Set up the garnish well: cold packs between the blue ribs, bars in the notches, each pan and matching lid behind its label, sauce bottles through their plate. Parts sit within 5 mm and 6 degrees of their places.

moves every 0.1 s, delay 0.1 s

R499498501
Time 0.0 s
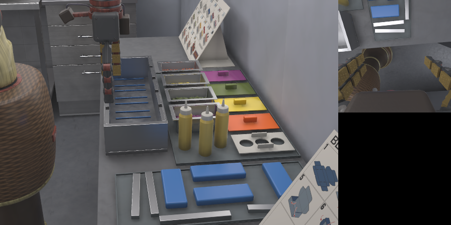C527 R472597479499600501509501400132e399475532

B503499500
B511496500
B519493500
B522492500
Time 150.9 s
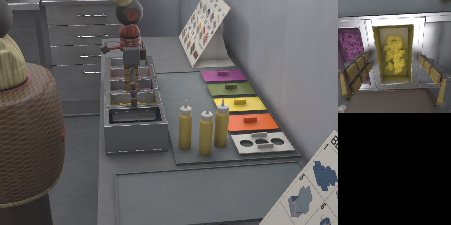C527 R474651580500600500513500401116e424490564

R499496498
R499486499
R499477499
R499480499
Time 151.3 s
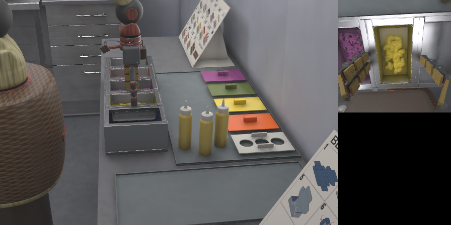C527 R474650580500600500513500401117e423489564

hold
hold
hold
hold
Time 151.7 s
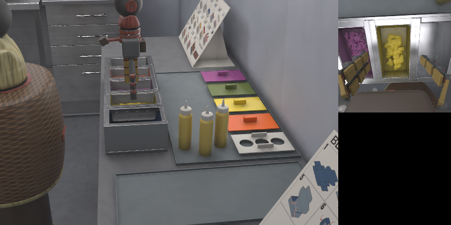C527 R474645580500600500513500401117e420487563

R508498506500500500460
R519497515500500500460
R533497526500500500460
R541498532
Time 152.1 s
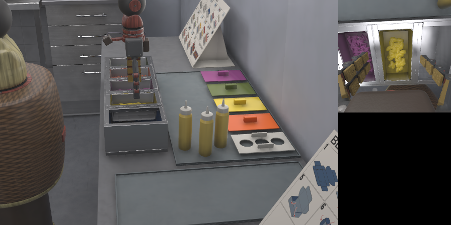C527 R477645583500600500513500401117e422488565

R545498535
R545498535501500499460
R544498535501500499460
R544497534501500499460
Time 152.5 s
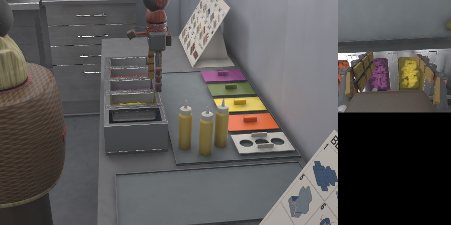C527 R495645597499600499513499401094e433494572

R544498535501500499460
R545499535501500499460
R545500535501500499467
R545500535
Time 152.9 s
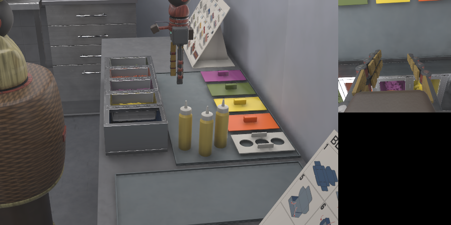C527 R513645612500600499513499401058e444502580

R545500534
R545501534
R544503535
R544505535
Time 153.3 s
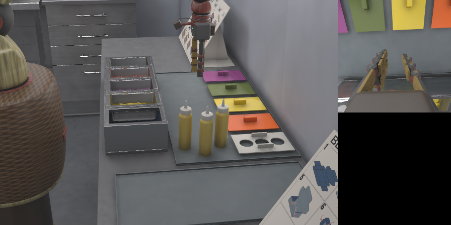C527 R532646627499600499513500401034e455514588

R544508534
R543511533
R539516530
R533519526
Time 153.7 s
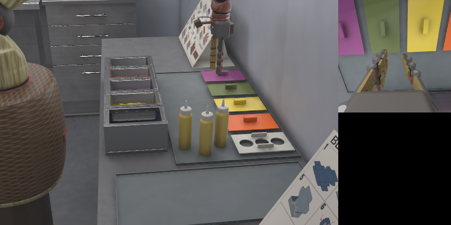C527 R550650641499600499513500401034e466532597

R521521517
R511518508
R503510501
hold
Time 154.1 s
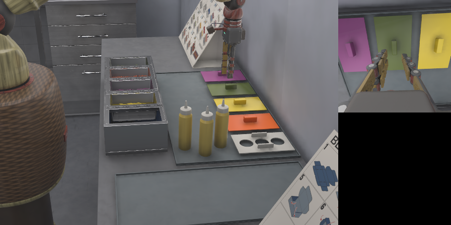C527 R560659650499600499513500401034e473550602

hold
R498498499
hold
hold
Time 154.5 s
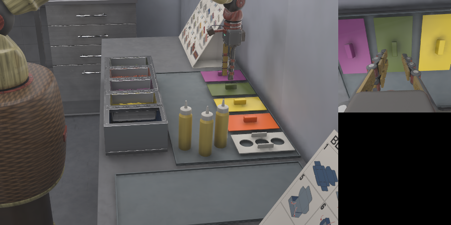C527 R560660649500600500513500401034e473551602

R504505499
R508512499
R507521498
R503523499
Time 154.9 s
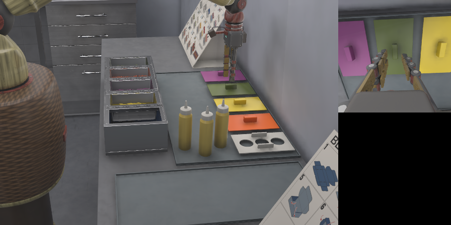C527 R562662650500600500513500401034e475555602

R499520499
R498512499
R498504499
hold
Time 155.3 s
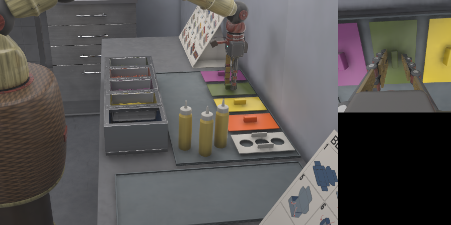C527 R563671650500600500513500401034e476562602

hold
hold
hold
R497498498
hold
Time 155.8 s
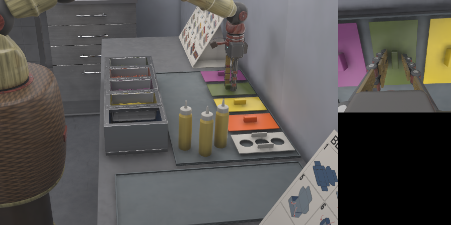C527 R563672650500600500513500401034e476563602

R497497498
hold
hold
R498498498
R498498498500500500475
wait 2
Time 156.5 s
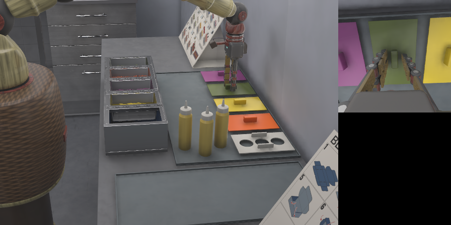C527 R563672650500600500513500401034e476562602

hold
hold
hold
hold
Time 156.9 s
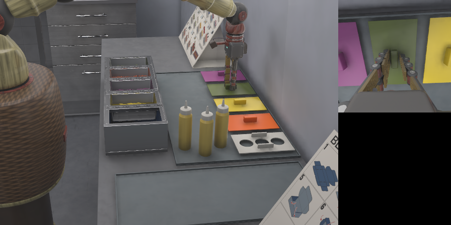C527 R563672650500600500513500401020e476562602

hold
hold
R498497499500500500493
R498496499
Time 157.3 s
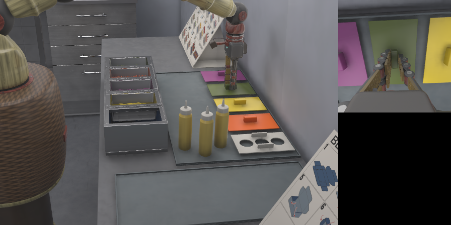C527 R563672650500600500513500401015e476562602

R495486499
R490475499
R477465501
R462464503
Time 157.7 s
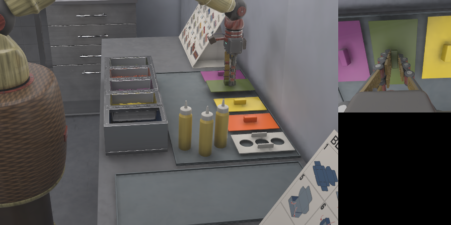C527 R561666650500600500513500401015e475557602

R452466505
R449470506500499501500
R448475506
R448477505
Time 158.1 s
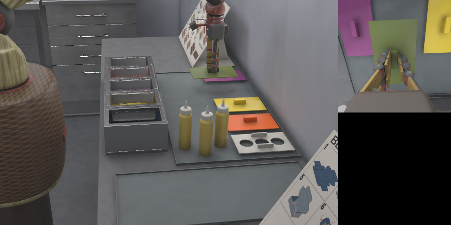C527 R542654652501600500513500401015e464535602

R446478506
R445479506
R445479506
R445481506
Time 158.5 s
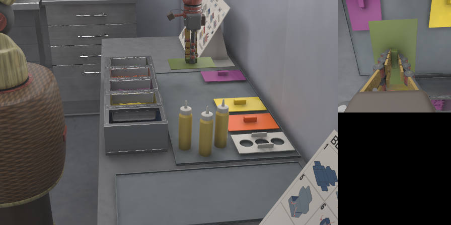C527 R521646655501600500513500401015e451518602

R445482506500499501500
R445484507
R445485507
R444487506
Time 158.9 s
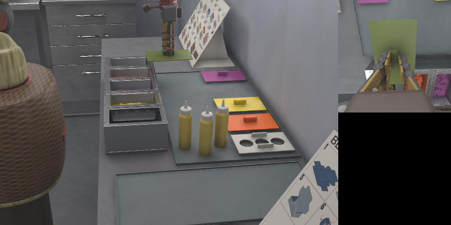C527 R499639657501600500514500401015e438506601

R443488506
R443490507
R445495507
R450500506
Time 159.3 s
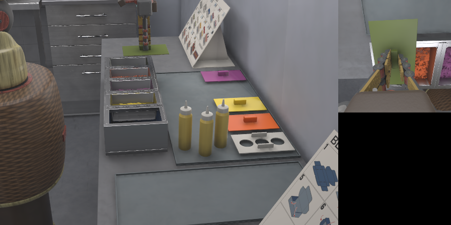C527 R477635660501600500514500401015e424498600

R462508504500499501500
R475512502
R488513501
R496511499
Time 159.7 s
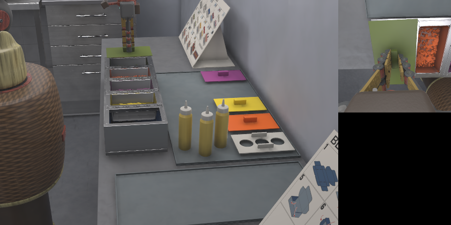C527 R463639662501600500515500401015e418496601

R499507499
R499504499
R499501499
hold
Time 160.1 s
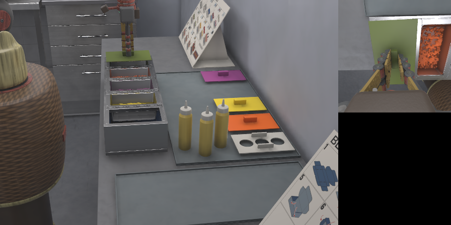C527 R463643662500600500515500401015e418498602

hold
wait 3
R500498499
hold
hold
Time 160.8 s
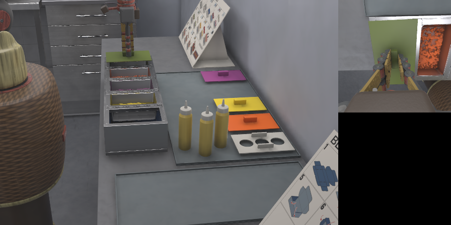C527 R463643662500600500515500401015e419498602

hold
R499499499500501499500
R498501499500502499500
R498502499500502499500
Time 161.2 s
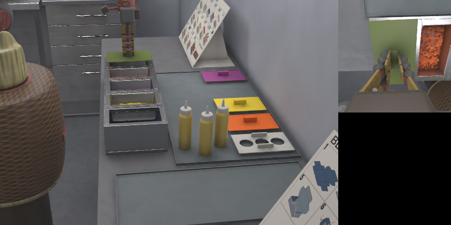C527 R463643662501600500514500401015e419498602

R498503499
R499503499
R499503498
R500503499501500499500
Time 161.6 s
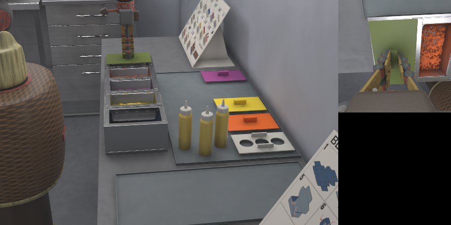C527 R463645662501600500513500401015e419499603

R499503499
R499503499
R498503498
Re505503508
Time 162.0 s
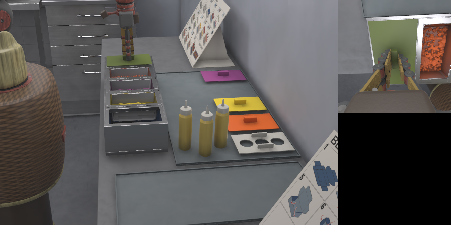C527 R463647662502600500513500401015e419500604

R499500499
hold
hold
hold
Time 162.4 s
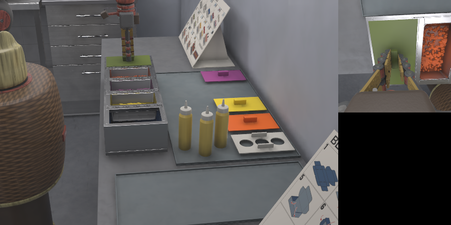C527 R463648662501600500513500401015e420500605

R499499499500500499519
hold
hold
hold
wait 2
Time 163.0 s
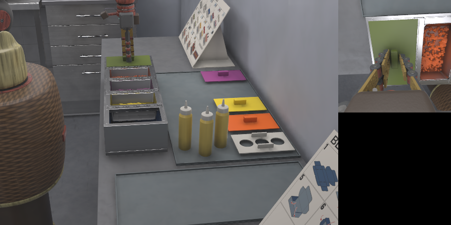C527 R463648662502600500513500401028e420500605

hold
hold
R499491499
R499479499
R502468497
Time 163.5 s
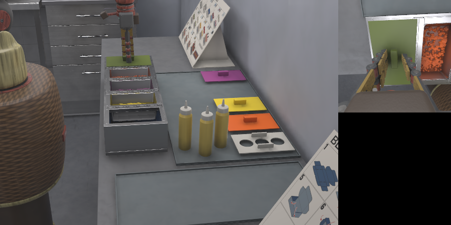C527 R463648662502600500513500401034e419500604

R507465492
R518471483
R532481474
R542492466
